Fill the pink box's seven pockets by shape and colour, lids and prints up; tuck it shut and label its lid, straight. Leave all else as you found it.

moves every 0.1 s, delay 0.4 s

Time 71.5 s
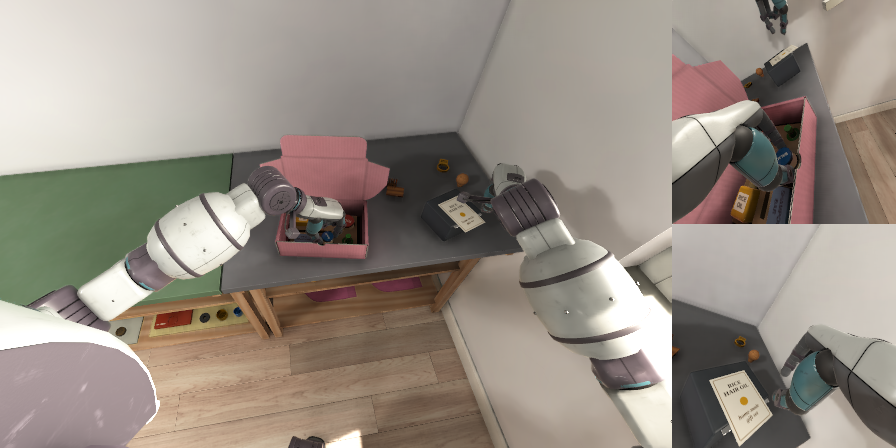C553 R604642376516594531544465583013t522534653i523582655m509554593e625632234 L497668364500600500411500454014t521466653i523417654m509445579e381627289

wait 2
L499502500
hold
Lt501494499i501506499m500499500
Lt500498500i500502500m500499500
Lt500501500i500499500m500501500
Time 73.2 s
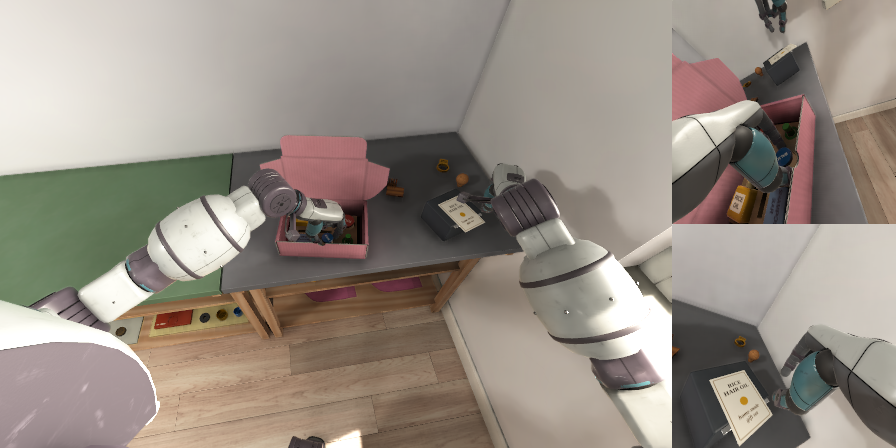C553 R604642376516594531544465583013t522534653i523582655m509554593e625632234 L497670364500600500411500454019t521469653i523414654m509445579e381627289

Li500499501m500500514
Lt500497500i500501500
Lt500493500i500504500m500500507
R499499502499500501500 L500497500t501490499i501507499m500500496
R496496504499499502500 L500488501500501501500t501493499m500500496
R490495509498498503500 L499474503499502500500t500506501i500497501m499500503
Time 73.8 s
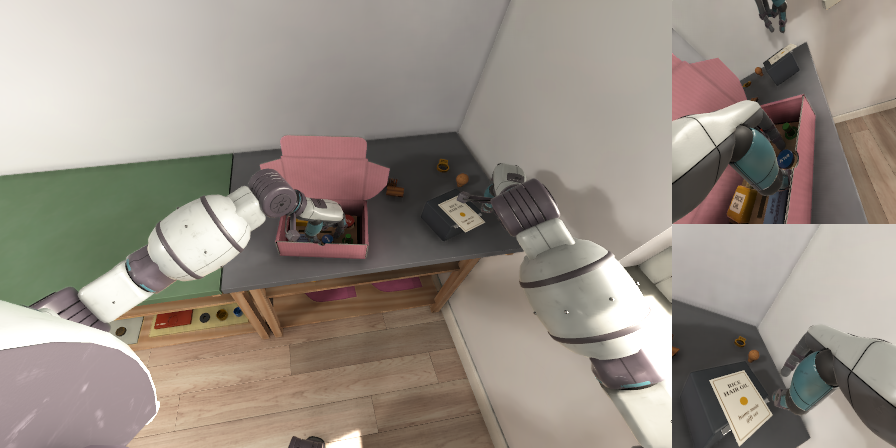C553 R604642376516594531544465583013t522534653i523582655m509554593e625632234 L497670365500600500411500454024t521473653i522411654m509446587e381627289

R483499516497497505500 L497459506499503500500t499508501i499495501m500501504
R481503518497497505500 L497460507498503499500t499508501i499495501m500500504
R487503512 L498477505t500503500i500499500m500499502e501495509
L499494501499500500500t501500500
Lt500499500i500501500
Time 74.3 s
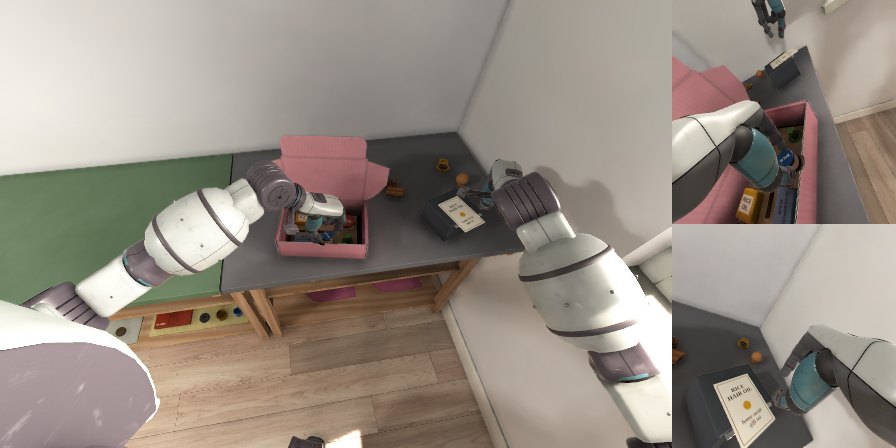C553 R601641379513595529544468584013t522534653i523582655m509554593e624632237 L496663365500600500410500456019t522469653i523413654m509446590e381626291

Lt500499500m500500501
hold
hold
hold
hold
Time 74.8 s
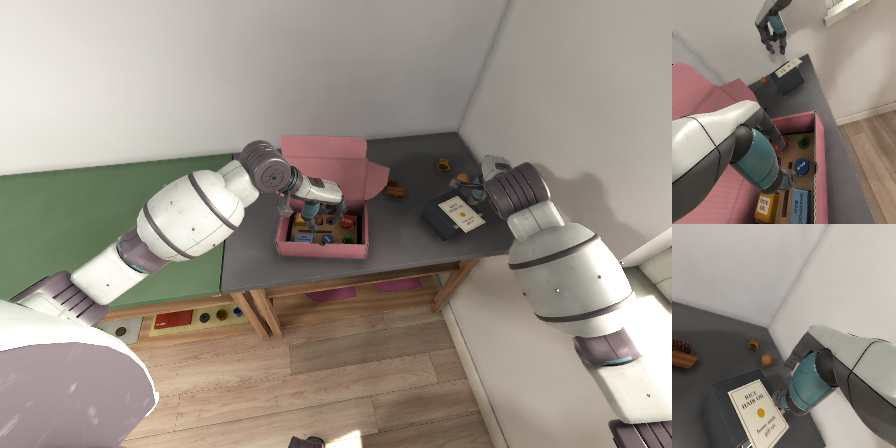C553 R597641382509596527543472586013t522534653i523582655m509554593e621633242 L496654366501600499409500458025t521473653i522411655m509446592e380623295

R498497502499499501500 L500491500t500499500i500501500
R494495506499499502500 L500480501499501500500
R486497513498498504500 L499465506498503500500
R477505520497497506500 L497457510497505500500
R469510529496496507500 L495449515496506501500
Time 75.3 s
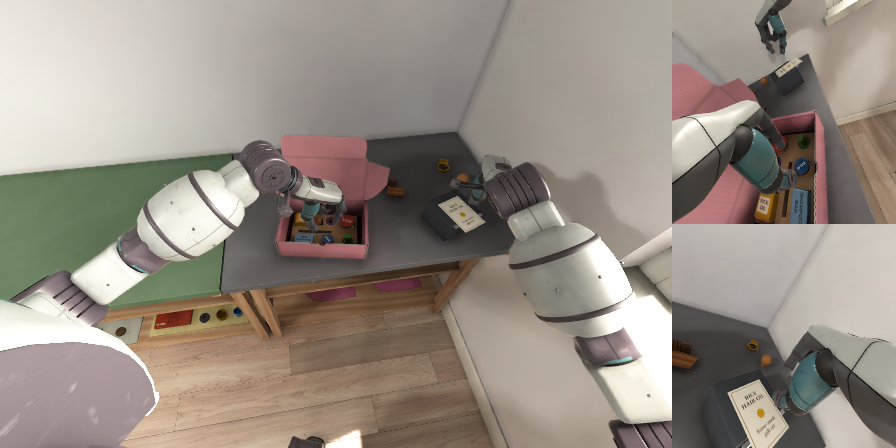C553 R597642382509596527543472586013t522534653i523582655m509554593e621633242 L496654366500600498409500458024t521473653i522411655m509446593e380623295

R463511534496496508500 L494446518496507501500i500501500
R460513537496496508500e473499537 L495445521495508501500t500499500i500502500
R459514537496495508500 L495445522495508501500
R459514537496495509500 L495445524494508501500
R459514537496495509500 L496447526494509501500t500499500
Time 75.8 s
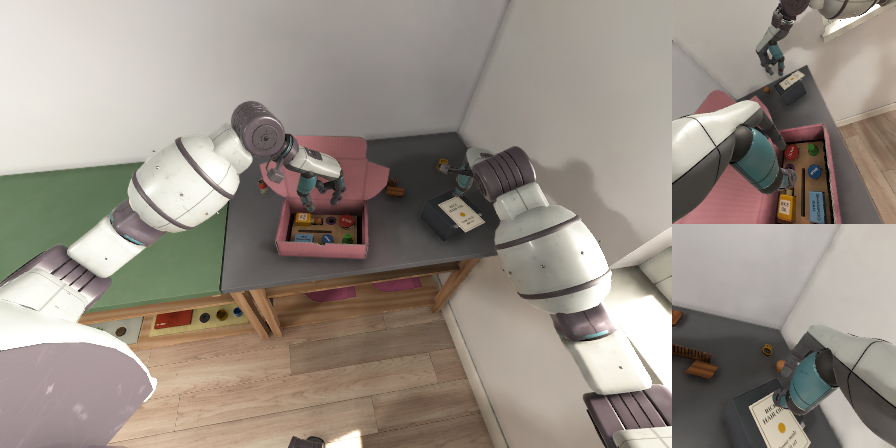C553 R586643392499597523541480589013t522534653i523582655m509554593e616633251 L494634370499600495407497464023t521472653i522412655m509446593e381616304

R459514537496496509500 L497451529494510500500
R459514537497496508500 L499455531494510500500
R461516535497496508500e473489532 L499466532494510500500
R464518532497496508500e486482531 L501479532495510500500
R474520525497496507500e492484524 L501496531496509499500
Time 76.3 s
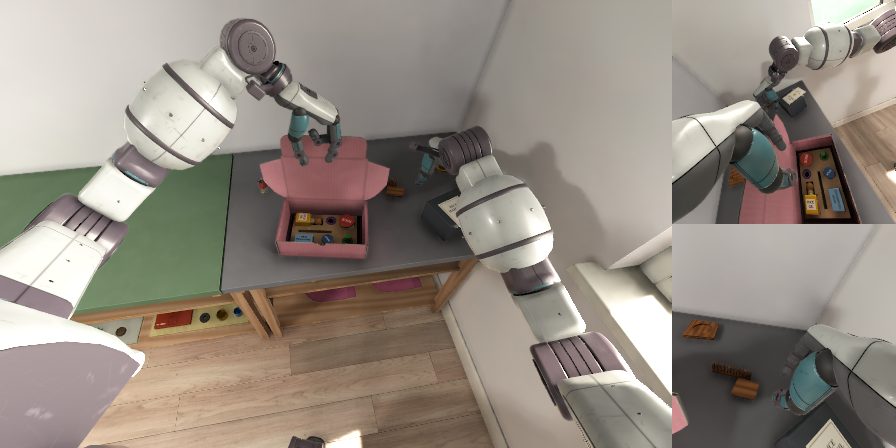C553 R565650410483597514536493593013t522534653i523582655m509554593e601632270 L492608382496599486402493479022t522471653i522413655m509446593e389603322

R483521517498497505500e491491514 L500509531497508499500
R492522508e491500504 L498526531497507499500
R496518504501500502500e495503499 L497536532498507499500
R499512501 L495547530499506499500
R500506500 L495551529500504499500
